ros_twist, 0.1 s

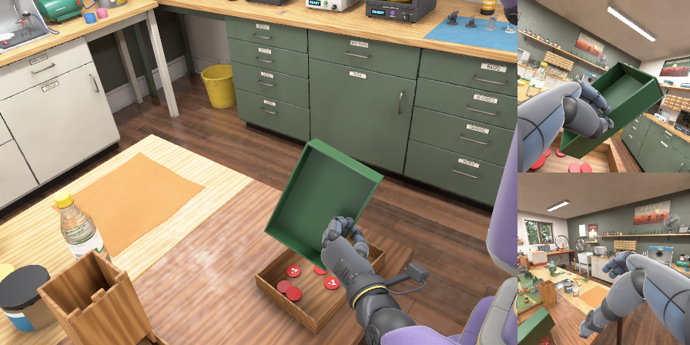R 475 -64 523, 2 76 -65, 90 28 35, 83, tips 17 -11 104, 26 92 107, 7 92 107. L 368 321 168, 36 -89 -27, -89 -24 -39, 0, tips 17 -32 105, 26 -46 106, 7 -46 106. Camera 124 791 711, 55 -57 -61, -77 -63 -10

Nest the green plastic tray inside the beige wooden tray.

right_twist: {linear: {x: 0.000, y: 0.000, z: 0.000}, angular: {x: 0.00, y: 0.00, z: 0.00}}
right_gripper: {position: 0.083}
right_thumb: {thumb_x: 0.000, thumb_y: 0.000, thumb_z: 0.000}
right_index: {index_x: 0.000, index_y: 0.000, index_z: 0.000}
right_middle: {middle_x: 0.000, middle_y: 0.000, middle_z: 0.000}
left_twist: {linear: {x: -0.004, y: 0.015, z: -0.007}, angular: {x: 0.65, y: -0.07, z: 0.16}}
left_gripper: {position: 0.000}
left_thumb: {thumb_x: 0.000, thumb_y: 0.000, thumb_z: 0.000}
left_index: {index_x: 0.000, index_y: 0.000, index_z: 0.000}
left_middle: {middle_x: 0.000, middle_y: 0.000, middle_z: 0.000}
